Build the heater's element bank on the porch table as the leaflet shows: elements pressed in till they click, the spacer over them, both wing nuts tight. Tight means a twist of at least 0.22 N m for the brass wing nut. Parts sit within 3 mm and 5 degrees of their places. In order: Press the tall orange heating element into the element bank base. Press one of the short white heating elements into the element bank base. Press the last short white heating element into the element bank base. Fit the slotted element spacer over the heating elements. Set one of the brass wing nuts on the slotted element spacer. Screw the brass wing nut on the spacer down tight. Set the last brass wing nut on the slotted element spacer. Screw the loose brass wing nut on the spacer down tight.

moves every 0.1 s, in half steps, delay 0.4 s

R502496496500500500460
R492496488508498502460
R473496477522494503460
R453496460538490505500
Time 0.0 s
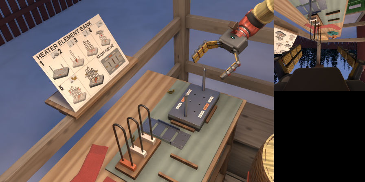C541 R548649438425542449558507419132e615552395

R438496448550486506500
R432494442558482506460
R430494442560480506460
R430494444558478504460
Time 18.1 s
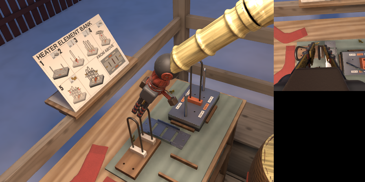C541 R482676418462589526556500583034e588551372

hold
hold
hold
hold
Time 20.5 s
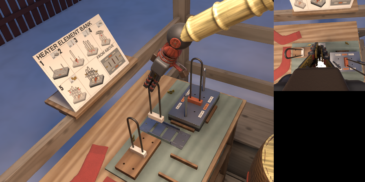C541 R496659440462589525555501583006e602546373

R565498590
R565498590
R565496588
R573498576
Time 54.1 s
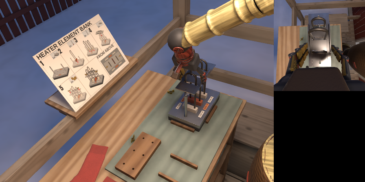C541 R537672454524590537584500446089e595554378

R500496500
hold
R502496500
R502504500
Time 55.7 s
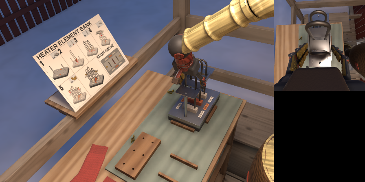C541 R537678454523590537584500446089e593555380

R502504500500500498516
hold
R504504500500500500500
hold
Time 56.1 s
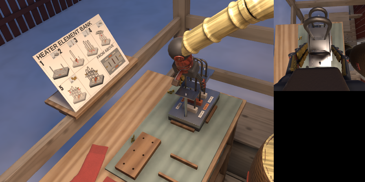C541 R537679454523590537584501445089e592556380

hold
hold
R502492496
R496480490
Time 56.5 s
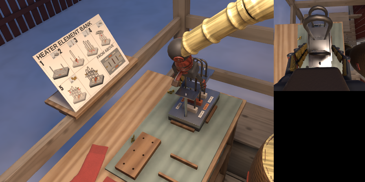C541 R537680455524590537584500445101e591556381

R489466482
R481462467
R472466451
R466472441
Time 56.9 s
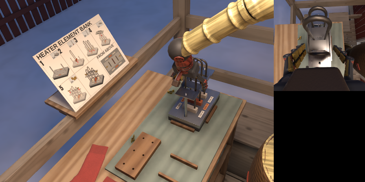C541 R537679454524590537584500445105e592555380

R464476441
R470482449
R477486461
R489492478
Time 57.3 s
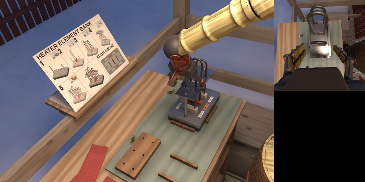C541 R531672445524590537584501446105e593554376

R498496492
hold
hold
hold
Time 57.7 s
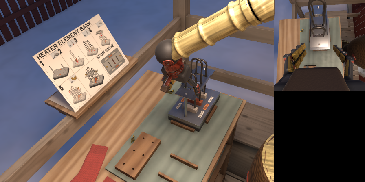C541 R526669436524590538584501445105e592553373

hold
R504496502
hold
hold
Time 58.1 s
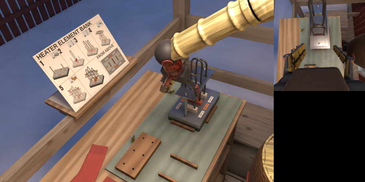C541 R526670436524590537584500445105e592553373

hold
R482510497494490506460
R458524491488480514460
R434538486483470521460
R419546483481462521500
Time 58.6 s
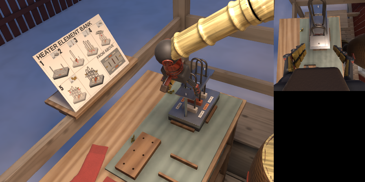C541 R526669437524590537584500445105e592553373

R411552479481458521500
R409552479481458519460
R409550479482458515460
R411550479484460509460
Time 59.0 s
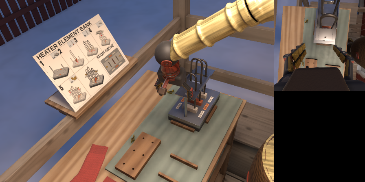C541 R514677434507595530593505463102e589555375

R411552479486460504460
R411552479488460500461
R413550479488460494500
R419548479488462490500
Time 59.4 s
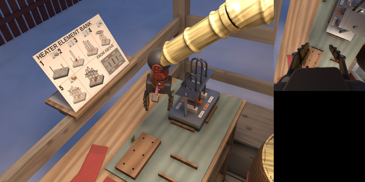C541 R495688430492598517599509490068e578560381

R431542482490468490500
R443532486492474490500
R462520489494480492500
R476512493494488496500
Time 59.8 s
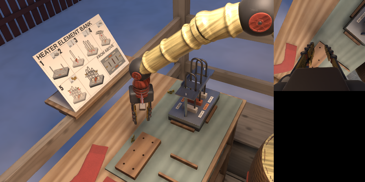C541 R476700426494600506598505517032e561571386

R492506496496494498500
hold
hold
R502496502
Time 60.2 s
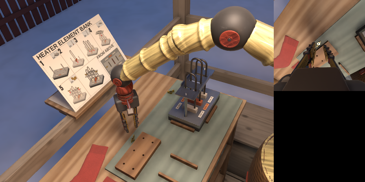C541 R467705423500600500595500531029e550579389

hold
hold
R500518500500496502514
R498540498500492502500
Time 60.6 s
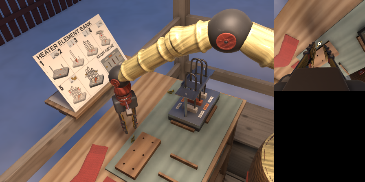C541 R467706423501600500595500532029e550580389

R498552498500492500500
R496546500502492500500
R500536500
R502528498
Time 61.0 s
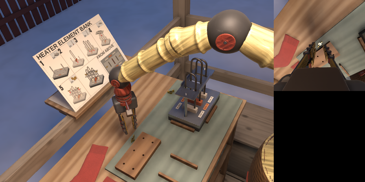C541 R466710423500600500594500535029e548582390

R502524500500498502500
R502524500
R502522502
R502518502
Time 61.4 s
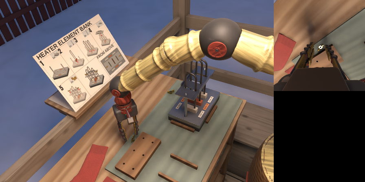C541 R465719423501600500593499538043e545587391

R504508500
R504500500
hold
hold
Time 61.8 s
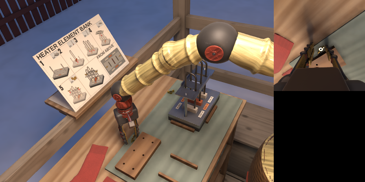C541 R465724423500600500592500539043e543590391

R502498500500500500460
R502498500500500500460
R502498500498500500460
hold
hold
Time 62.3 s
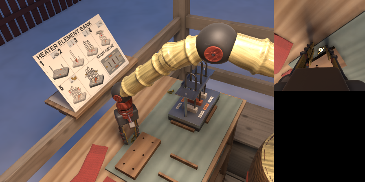C541 R465724423500600501592500539043e543590391

hold
R502498500500500502460
R502498500500500502463
hold
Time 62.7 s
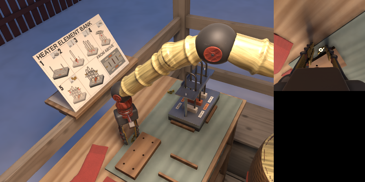C541 R465724423501600500592500539042e543590391

hold
hold
hold
hold
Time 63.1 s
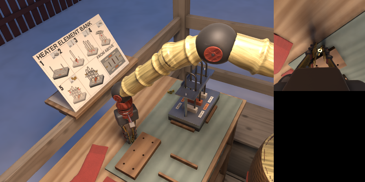C541 R465725423500600500592500539014e543590391

hold
hold
hold
R502496500500500500510
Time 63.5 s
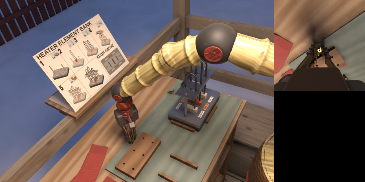C541 R465725423500600500592500539013e543590391

R502496500500500500507
hold
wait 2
R504498502
hold
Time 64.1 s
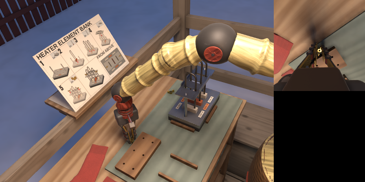C541 R465724423500600500592500539019e543590391

hold
hold
hold
R504498498
R504498496
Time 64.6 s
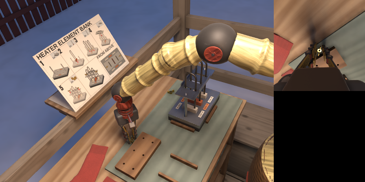C541 R465724423500600500592500539020e543590391

R506498492
R508498490
hold
R504498496
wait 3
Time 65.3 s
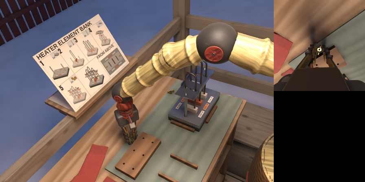C541 R466724421500600500592500539020e544589391

R502498500500502500479
hold
hold
hold
hold
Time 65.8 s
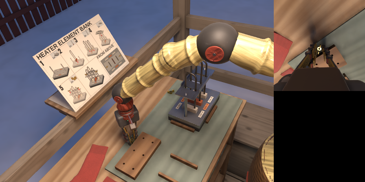C541 R466724421500600500592500539020e544589390

hold
hold
hold
hold
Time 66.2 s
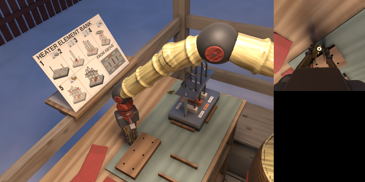C541 R466725421500600500592500538015e544589390

hold
hold
hold
R504472500
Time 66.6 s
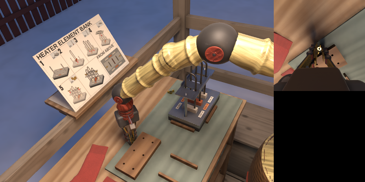C541 R466725421500600500592500538013e544589390

R506446502500496502500
R522426507504484508500
R544426513508472512500
R565428520512458514500
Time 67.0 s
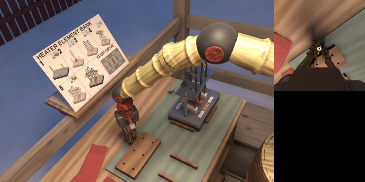C541 R466724421500600500592500538013e544589390

R579432525514446514500
R585436527514442510500
R585438525514442506500
R585438525514442500500
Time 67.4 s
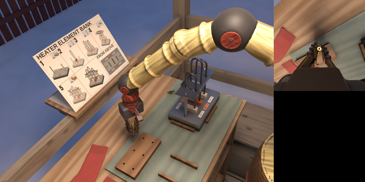C541 R474709423492600505583504555013e557575387

R585436525514442496500
R585436525510442492500
R587436525508442488500
R587436525503440484500
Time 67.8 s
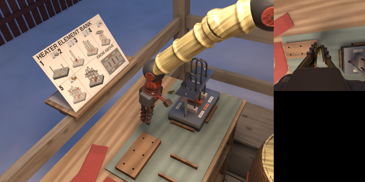C541 R491696428482598509553501585013e576562383

R585436523501442480500
R583440523497444478500
R577446523495448476500
R565464528493460480500
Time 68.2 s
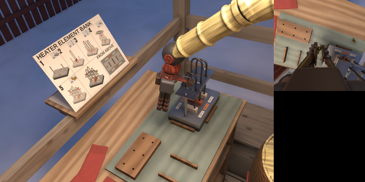C541 R509683433485599508513494599013e591554380

R551482532496476486500
R535498531498490492500
R521504523500496496500
R510502512
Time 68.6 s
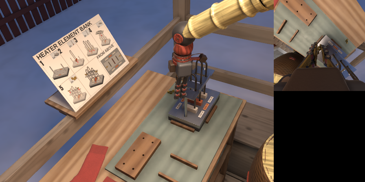C541 R524673438497600501476498597013e598551380

hold
R502496498
hold
hold
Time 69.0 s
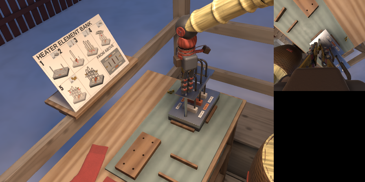C541 R529674443500600500471500596013e597552382

hold
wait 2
R502496498
hold
hold
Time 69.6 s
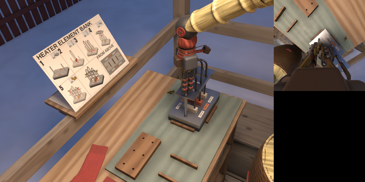C541 R529674443500600500471500596013e597552382

R500506496
R500514496
R502516496
R502512498
R502506498
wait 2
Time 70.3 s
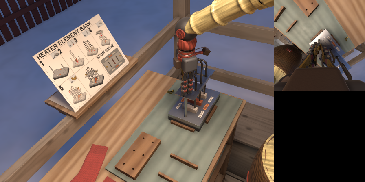C541 R529676442500600500471500596013e596552382

R502504498
R502510500500506500500
R502508500500540500500
R502500500500574502500
R502500502500592502500
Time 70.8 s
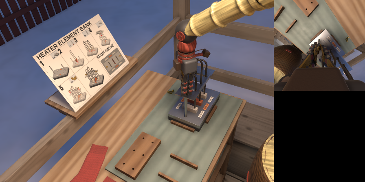C541 R529677442500600500471500596013e596552383

R502500502498590500500
R502500500498560500500
hold
hold
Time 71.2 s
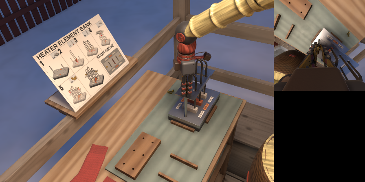C541 R529679443500600500505500600013e596553383

hold
R502498498500500500510
R500496498500500500509
hold
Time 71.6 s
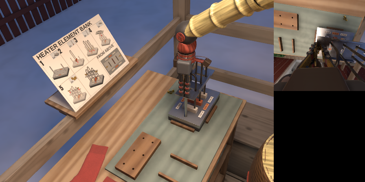C541 R529679443500600500539500592013e595553384

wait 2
R502494498
R504486498
R504476498
R506468498
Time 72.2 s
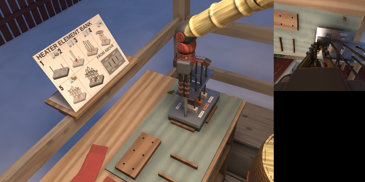C541 R529679443500600500539500592021e595553384

R506468498
R506476498
hold
hold
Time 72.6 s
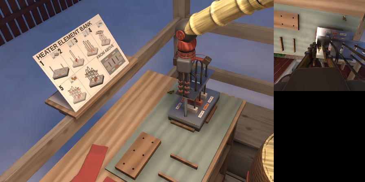C541 R529675443500600500539500592022e597552382

hold
hold
R502498498508506496477
R504496500516512491500
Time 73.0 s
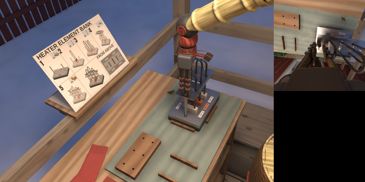C541 R530672442500600500539500592022e598551381

R504496500520516489500
R504496502520516489500
R506498506520516491500
R508498510518514491500
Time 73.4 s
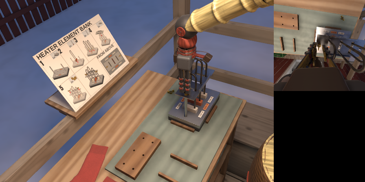C541 R530673443503600505543494590022e598551380

R510498512514512494500
R510500512510508496500
R508512510
R510522504
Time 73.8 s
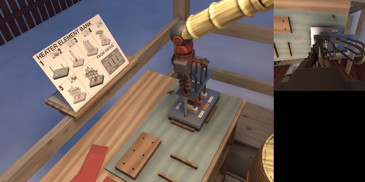C541 R531672444512598518552479583000e596551378

R524518489
R537504475
R533496463
R517496459
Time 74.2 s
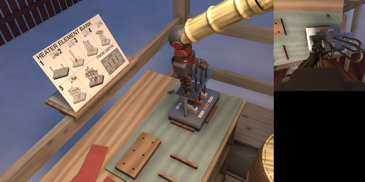C541 R532675446514597521554474580000e595552379

R493504462
R475510467
R457510475
R446504488
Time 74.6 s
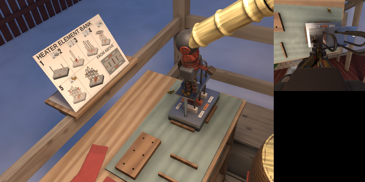C541 R538676440514597522554474580000e600551375

R444498508
R451496526
R467496543
R484494555
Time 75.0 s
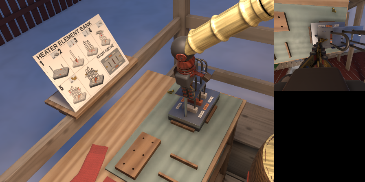C541 R530678435515596522554474580000e595552376

R502490554
R518488545
R531490529
R539492515
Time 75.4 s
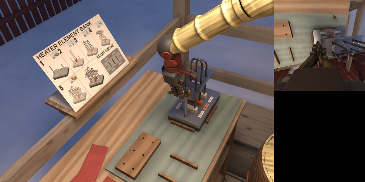C541 R522678442515597521554474580000e588555381

R546496492
R549496476
R555498466
R555498462
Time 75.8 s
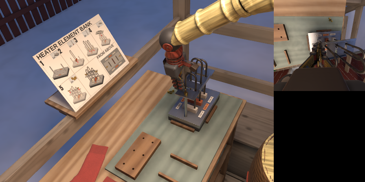C541 R526676449514597521554475580000e590554382

R535498463
R511500464
R489506464
R475512463
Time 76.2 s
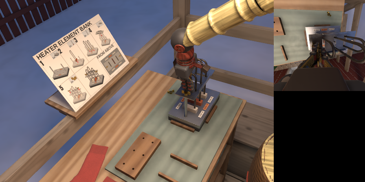C541 R536676443514597522554474580000e598551377

R457508471
R447502486
R444498508
R451498528
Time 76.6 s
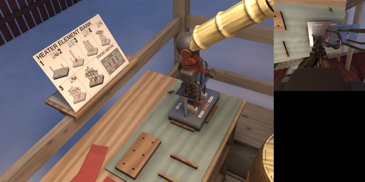C541 R535677436514597522554474580000e599551374

R465496545
R484494555
R502490554
R518488545
